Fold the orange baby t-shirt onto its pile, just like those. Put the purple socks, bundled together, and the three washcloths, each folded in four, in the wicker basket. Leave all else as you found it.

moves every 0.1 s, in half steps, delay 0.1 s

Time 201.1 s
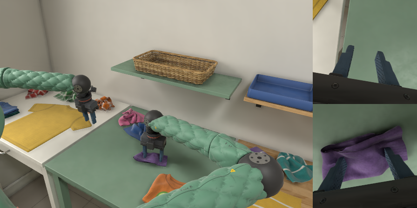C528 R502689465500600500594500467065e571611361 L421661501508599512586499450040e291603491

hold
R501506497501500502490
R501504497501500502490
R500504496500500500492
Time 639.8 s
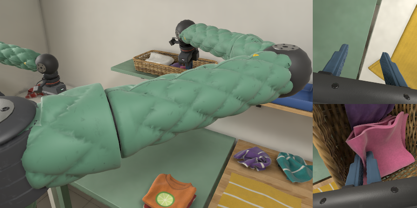C528 R543594508519592534546461580025e569541367 L395633478507600502414505550058e267552481

hold
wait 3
R499490494
R498484492499500503500
R498476492497500504500
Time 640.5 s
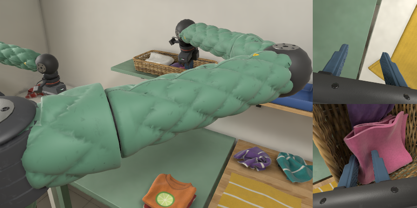C528 R543593508519592533547462580025e569541367 L395633478507600502414505550058e267552481

R497468490495500503500
R495460487495500503500
R496458484495500503503
R496456484497502504500
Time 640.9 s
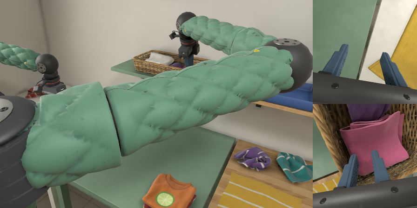C528 R542585506517594530547466581025e569538367 L395633478507600502414505550058e267552481

R495454482497504504500
R496458479497504504500
R494462476496506505503e495486507
R494468471496508505500e496484505
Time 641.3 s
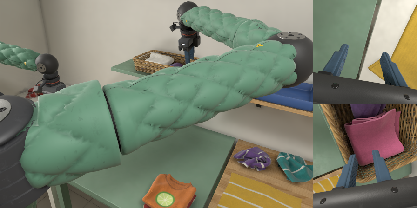C528 R540577502515595527551469580031e569534365 L395633478507600502414505550058e267552481

R494470467497510504503
R494472462498512505500
R494470458499514507504
R492476454497516508500
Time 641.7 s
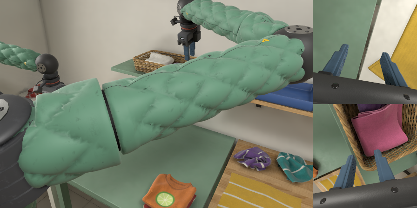C528 R539571495514596525559472576038e571531361 L395633478507600502414505550058e267552481

R494480454496516506500
R496484453498516505500
R495490455498516505504
R495494455498516505500
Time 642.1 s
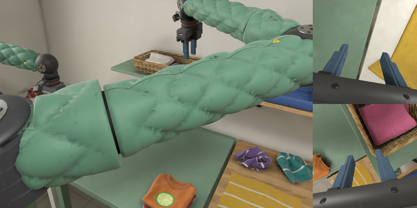C528 R538568486512597522569476569042e573530355 L395633478507600502414505550058e267552481

R495496455498514505500
R497498454498512505500
R498498456498512505504
R497498454498514505500
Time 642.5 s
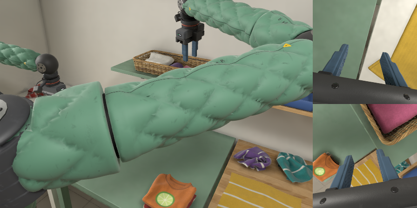C528 R537568477511598519576479562046e575531348 L395633478507600502414505550058e267552481

R497498454497514504500e506502481
R499500453499512503500e505498479
R496500453499512503500e507506478
R498500452498514505500e507508478
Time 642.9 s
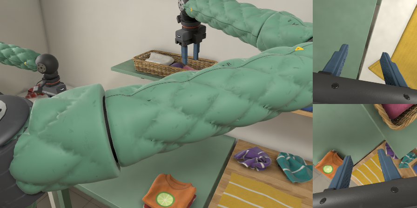C528 R536569468510598518582482554046e577531341 L395633478507600502414505550058e267552481

R498502452498512505503
R500504453499512503500
R499504453499512503504
R499502458499512503500
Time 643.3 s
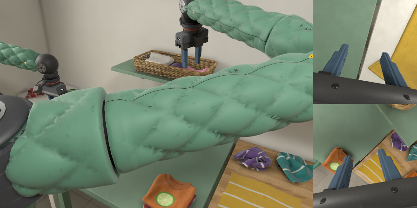C528 R536570458509598516587484546050e579532333 L395633478507600502414505550058e267552481

R499502462499510503500
R501502470499506503500
R501502479499504503500
R500500487500502500500
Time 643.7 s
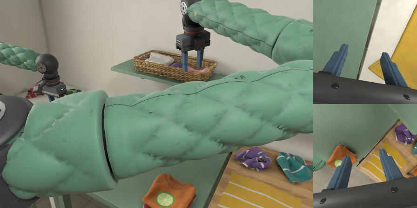C528 R536571452508598515590486541050e580533328 L395633478507600502414505550058e267552481

hold
hold
R499498498
hold
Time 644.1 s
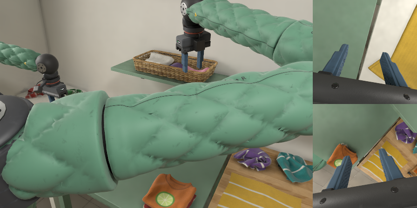C528 R536571452509598515590486541050e580533327 L395633478507600502414505550058e267552481

hold
hold
R498498496
hold
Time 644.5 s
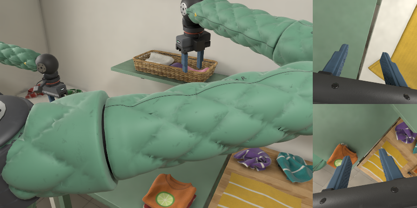C528 R536571452509598515590486541050e580533328 L395633478507600502414505550058e267552481

hold
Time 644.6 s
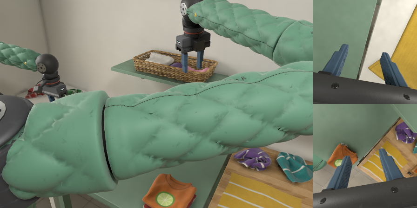C528 R535571452509598515590486541050e580533328 L395633478507600502414505550058e267552481

hold
hold
hold
hold
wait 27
done
